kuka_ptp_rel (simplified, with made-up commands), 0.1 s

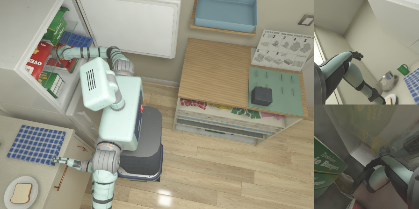R joints 24 54 -14 90 57 -9 8, 613 -347 1236, 79 25 -55, 54 11 83, 27, tips 18 37 68, 18 63 105, 4 90 105. L joints 1 64 -65 137 73 91 -101, 316 230 1114, 88 1 -47, -47 0 -88, 81, tips 13 26 94, 17 -104 94, 4 -104 95. Torso joints 438. Base. Camera -231 382 2250, 5 -44 -90, -100 -10 -1

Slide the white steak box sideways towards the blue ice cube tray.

R: PTP_REL {A1 0.29, A2 0.52, A3 -0.61, A4 -0.38, A5 0.36, A6 0.60, A7 -0.09}
R: GRIP(26.5)
